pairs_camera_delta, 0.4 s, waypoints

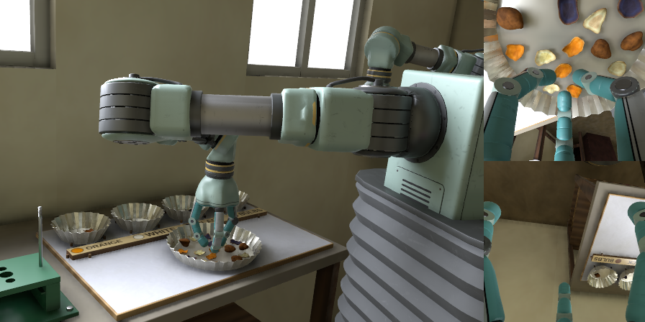R 326 -53 1206, -9 97 24, -94 -1 -33, 142, tips 0 -82 147, 71 41 147, -71 41 147. L -61 174 1004, -9 97 24, 74 -9 66, 23, tips 0 20 147, 17 -10 147, -17 -9 147. Base. Camera 468, 9 -97 -24

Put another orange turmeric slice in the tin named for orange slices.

R: position x=+0 y=+0 z=+0 rotation rx=-0.1 ry=+0.0 rz=+0.0 | L: position x=-2 y=+25 z=+6 rotation rx=+0.1 ry=-1.2 rz=-0.2 grip=-1 thumb thumb_x=+0 thumb_y=+0 thumb_z=+0 index index_x=+1 index_y=+0 index_z=-1 middle middle_x=-1 middle_y=+0 middle_z=+0 | base forward=+0 left=+0 turn_left=+0.0
